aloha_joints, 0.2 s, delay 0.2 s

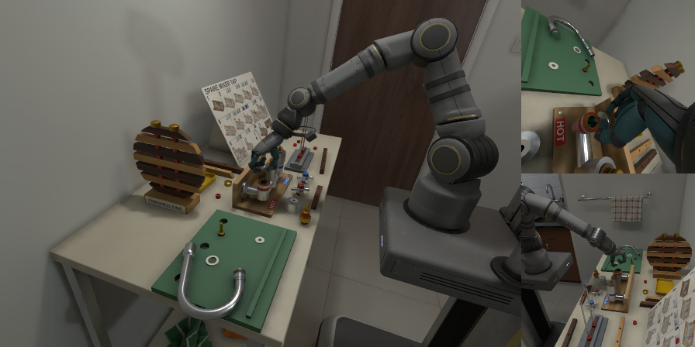R joints 47 29 47 109 16 27 -66, 509 32 110, 0 -1 -100, 72 70 -1, 8, tips 14 25 90, 15 53 91, 5 37 62. Torso joints 574. Base. Camera 303 693 493, 27 -83 -49, -94 -34 6
[0.828, 0.512, 0.821, 1.908, 0.277, 0.469, -1.150, 0.10, 0.014, 0.025, 0.090, 0.015, 0.053, 0.091, 0.005, 0.037, 0.062, 0.574, 0.000, 0.000, 0.000]

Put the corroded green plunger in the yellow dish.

[0.824, 0.578, 0.812, 1.930, 0.269, 0.406, -1.183, 0.04, 0.014, 0.027, 0.090, 0.015, 0.052, 0.091, 0.005, 0.036, 0.062, 0.574, 0.000, 0.000, 0.000]
